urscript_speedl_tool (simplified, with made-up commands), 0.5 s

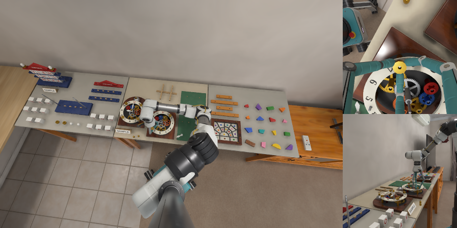R -156 1142 352, 0 100 0, 7 0 100, 19, tips 0 -16 199, 14 7 199, -14 8 199. Base. Head -39 67. Camera 1228, 0 92 39, 100 0 0

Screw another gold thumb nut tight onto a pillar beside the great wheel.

speedl(in_tool([-0.001, 0.001, 0.000, 0.00, -0.01, 2.18]), a=5)
rq_move(248)
set_thumb([0.000, 0.000, 0.000])
set_index([0.000, 0.000, 0.000])
set_middle([0.000, 0.000, 0.000])
set_base([0.000, 0.000, 0.000])
set_head([0.00, 0.00])
